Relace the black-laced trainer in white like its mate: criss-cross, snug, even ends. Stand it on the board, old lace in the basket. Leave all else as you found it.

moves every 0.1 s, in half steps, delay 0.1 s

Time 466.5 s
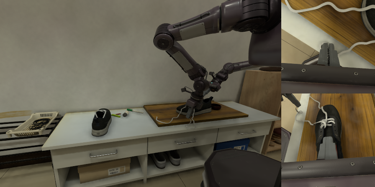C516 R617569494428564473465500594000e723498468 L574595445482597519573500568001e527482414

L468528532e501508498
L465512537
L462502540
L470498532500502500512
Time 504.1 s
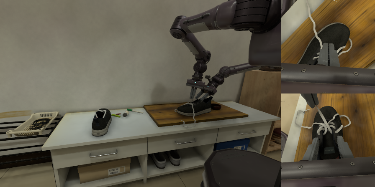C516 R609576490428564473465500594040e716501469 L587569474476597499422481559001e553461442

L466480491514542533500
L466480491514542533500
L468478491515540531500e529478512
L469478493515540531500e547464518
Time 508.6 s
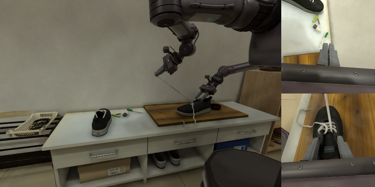C516 R609575490429564470461500592040e714501469 L521527446437563545497440580001e517467361

L496518493502500493500e520536440
L494538485504500484500e547566382
L487542479505500482500e562556378
L490540486506502484500e557534404
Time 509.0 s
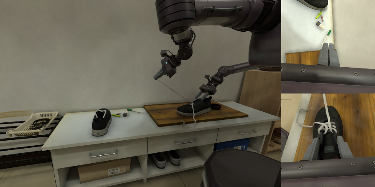C516 R609575490429564470461500592040e714501469 L520534443443568546490439579001e525476342

L489558482508502477500e552500422
L484580475511504468500e540466438
L485584477507510469500e518462468
L494576485503518476500e496464495
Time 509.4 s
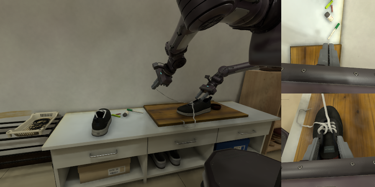C516 R609575490429564470461500592040e714501469 L517550439460576551480438576001e533473330

L507564496495530489500e475458528
L518550505485544506500e465468546
R504494499 L527542513479554514500e463482552
R504480499501498498490 L528540517478556517500e462486563
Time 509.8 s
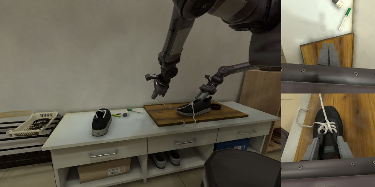C516 R609575490429564470461500592040e714501469 L520562440477582553506447584001e527466338

R519468509500498500460 L530540516478554519500
R545468520 L529540514480554516500
R544478516500498500500 L529538514480554516500
R521490506 L529538514478554517500
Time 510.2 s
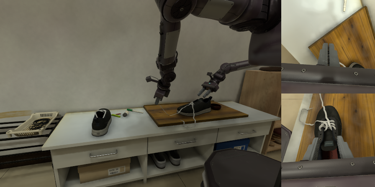C516 R616569493430564469460500592030e720497470 L526571444487587547547464580001e520465352

L527540515480554516500
L525540514480554516500
L527540513478554517500
L527538515478554517500
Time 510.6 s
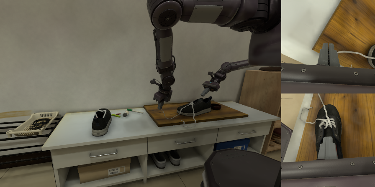C516 R616569494430564469459500591000e720497470 L532581448493593536580484557001e516468367

L523540514480554516500
L519540515480552516500
L513544521487536512500
L505548530495514506500
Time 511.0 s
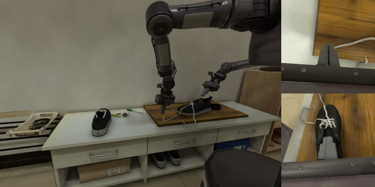C516 R616569494430564469459500591000e720497470 L536591452493596526597500526001e516472384

L497548532
L492542538
L490526545
L487508550
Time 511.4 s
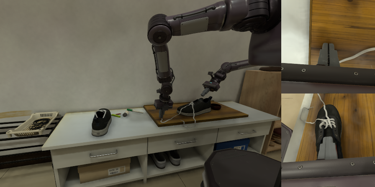C516 R616569494430564469459500591000e720497470 L534600460493597525597500525001e519477396

L486498552
L487496550500500500512
L492496536
hold
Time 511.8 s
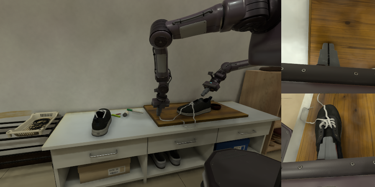C516 R616569494430564469459500591000e720497470 L532600471493597525597500525001e521479402

hold
hold
L500498500
hold
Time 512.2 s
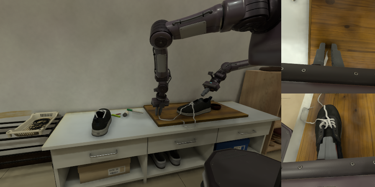C516 R616569494430564469459500591000e720497470 L531600471493597525597500525013e521479403

hold
L514472492502496501500
L532450480505490503500
L552460470510482505500
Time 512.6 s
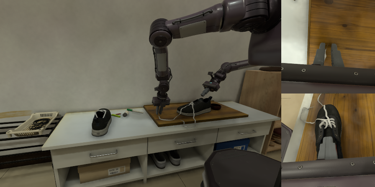C516 R616569494430564469459500591000e720497470 L535595469492596527596501528013e519476399

L570482461513476509500
L579490456515474510500
L579490456515474510503
L578490454515474508500
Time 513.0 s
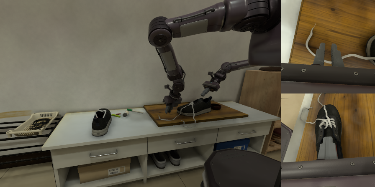C516 R616569494430564469459500591000e720497470 L551592460479592534589503546013e519479396

L578490454515472508500e515530529
L576490455515472508500
L574490455513476509500
L562492461510480507500
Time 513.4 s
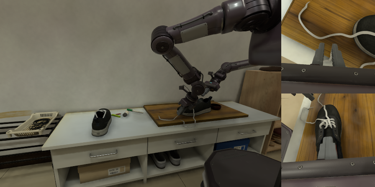C516 R616569494430564469459500591000e720497470 L568589450467586538577502563016e524488402

L550494471510482507500
L545494474510484505500
L534494480507488504500e537580462
L514498490e525544478
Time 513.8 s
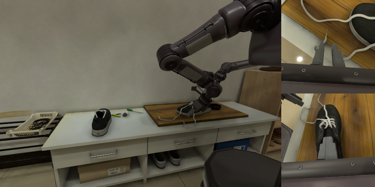C516 R616569493430564469459500591000e720497470 L578588444459582540569500572016e531506397

L503500497e510512493
Le502498499
hold
L499498498500500500500
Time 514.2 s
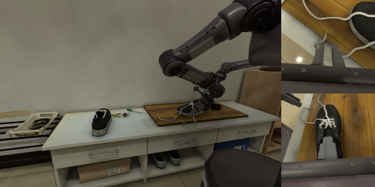C516 R616569494430564469459500591000e720497470 L578588444458582540569500572016e532508396

hold
hold
L500500500
Le494494493
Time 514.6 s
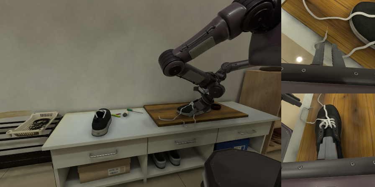C516 R616569494430564469459500591000e720497470 L578588444458582540569500572016e532508396

Le487488485
Le487486485
Le489484491
Le490484493
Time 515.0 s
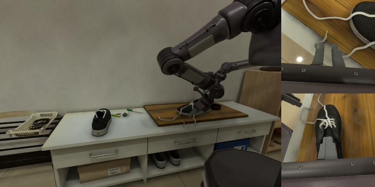C516 R616569494430564469459500591000e720497470 L578588444458582539569500573016e529505392

hold
Le492490494
L502498499
Le494492495
